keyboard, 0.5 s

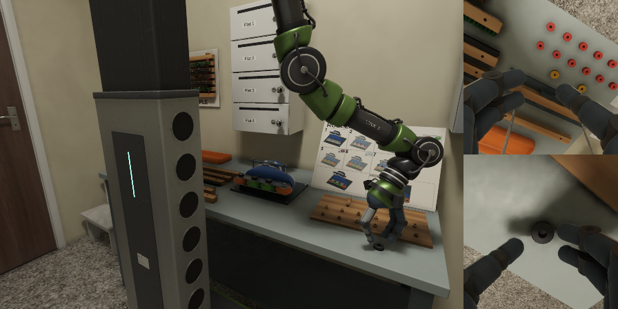R 378 387 581, 0 100 0, 99 0 16, 31, tips 0 -25 146, 12 23 147, -12 23 147. L -422 147 1176, 0 100 0, -98 0 20, 28, tips 0 23 146, 12 -22 146, -12 -22 146. Base. Camera 426, -1 26 97, 100 3 0

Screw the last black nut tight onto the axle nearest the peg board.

R> d1 f16 q1 x1
